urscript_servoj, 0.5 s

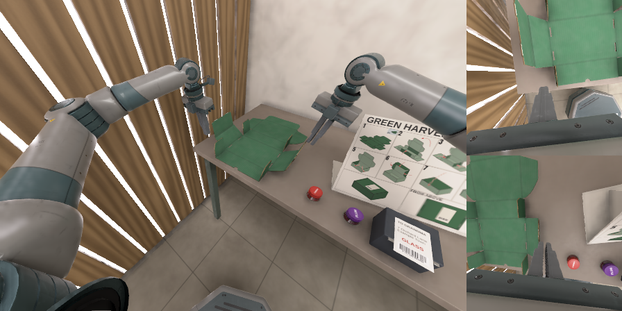R joints 92 35 -76 89 -87 94 -92, 680 -167 164, 9 17 -98, -54 -82 -19, 6. L joints 89 43 -77 88 88 -94 21, 696 274 129, 11 -10 -99, -40 -92 5, 0. Torso joints 596. Base. Head 13 42. Camera 137 19 528, 72 17 -67, 23 -97 0
servoj([1.6057, 0.6101, -1.3268, 1.5615, -1.5197, 1.6405, -1.6030]) # right
rq_move(243) # right
servoj([1.5566, 0.7485, -1.3400, 1.5330, 1.5425, -1.6364, 0.3721]) # left
rq_move(255) # left
set_torso([0.596])
set_base([0.000, 0.000, 0.0000])
set_head([0.2281, 0.7340])

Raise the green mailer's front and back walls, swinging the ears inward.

servoj([1.6785, 0.3427, -1.4080, 1.1182, -1.5822, 1.7148, -0.9136]) # right
rq_move(125) # right
servoj([1.5462, 0.7243, -1.3656, 2.0692, 1.4047, -1.5626, 0.9179]) # left
set_torso([0.595])
set_base([0.000, 0.000, 0.0002])
